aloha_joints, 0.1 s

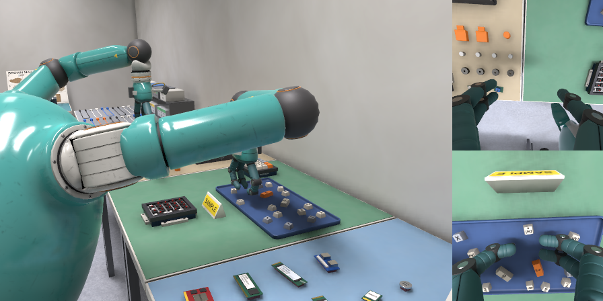R joints 119 67 -82 104 99 -84 -4, 520 -172 36, 0 0 -100, 40 92 0, 32, tips 0 -25 129, 12 24 130, -12 24 130. L joints 128 75 -71 108 -69 100 -49, 473 186 172, 0 0 -100, -41 -91 0, 97, tips 0 58 145, 12 -57 146, -12 -57 147. Torso joints 343. Base. Camera -238 -799 417, 71 65 -26, 67 -74 -3
[2.235, 1.302, -1.241, 1.892, -1.210, 1.738, -0.856, 0.77, 0.000, 0.058, 0.145, 0.012, -0.057, 0.146, -0.012, -0.057, 0.147, 2.073, 1.177, -1.439, 1.809, 1.724, -1.470, -0.076, 0.25, 0.000, -0.025, 0.129, 0.012, 0.024, 0.130, -0.012, 0.024, 0.130, 0.343, 0.000, 0.000, 0.000]

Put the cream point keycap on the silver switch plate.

[2.236, 1.301, -1.242, 1.893, -1.211, 1.737, -0.854, 0.78, 0.000, 0.058, 0.146, 0.012, -0.057, 0.146, -0.012, -0.057, 0.147, 2.050, 1.166, -1.445, 1.827, 1.700, -1.447, -0.060, 0.18, 0.000, -0.021, 0.129, 0.012, 0.020, 0.130, -0.012, 0.020, 0.130, 0.343, 0.000, 0.000, 0.000]
